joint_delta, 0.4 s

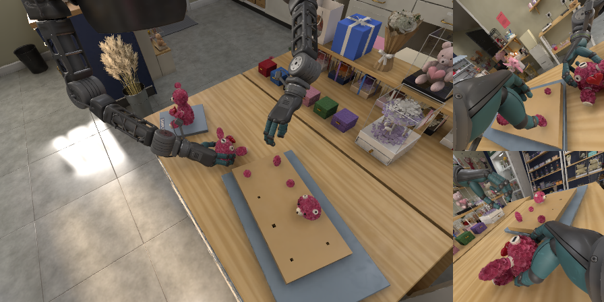R joints 17 4 -56 73 70 -33 3, 365 211 37, -45 68 -58, 84 55 0, 75, tips 16 1 124, 24 90 126, 6 93 125, -10 43 55. L joints -36 67 11 111 103 -30 -59, 430 380 143, 25 -12 -96, -68 69 -26, 42, tips 15 -18 124, 24 -75 125, 6 -76 125, -10 -40 66. Torso joints 438. Base. Camera 929 211 729, -63 1 -78, 13 99 -9

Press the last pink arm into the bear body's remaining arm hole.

R498501499498500499499485t501557486i497471497m499472495r500500500 L500607461542315579598500t500500500i500500500m500500500r500500500 B500500500
